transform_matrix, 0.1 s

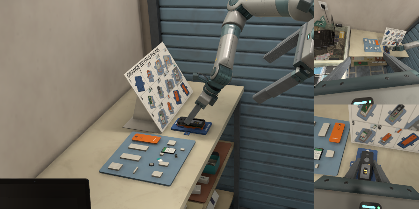R 461 -555 895, 41 -36 -84, -65 -76 0, 49. L 515 110 1360, 38 -64 -66, -61 -71 34, 128. Base. Camera 996 878 1757, -24 -86 -46, -95 30 -8
right matrix: 0.634 -0.653 0.415 0.461 -0.547 -0.757 -0.357 -0.555 0.547 0.000 -0.837 0.895; gripper: 0.049
left matrix: 0.696 -0.610 0.378 0.515 -0.275 -0.713 -0.645 0.110 0.663 0.345 -0.664 1.360; gripper: 0.128
base: 0.000 0.000 0.000

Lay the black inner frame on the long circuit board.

right matrix: 0.634 -0.653 0.415 0.461 -0.546 -0.758 -0.358 -0.556 0.548 0.000 -0.837 0.886; gripper: 0.043
left matrix: 0.695 -0.611 0.379 0.515 -0.275 -0.713 -0.645 0.110 0.664 0.345 -0.664 1.360
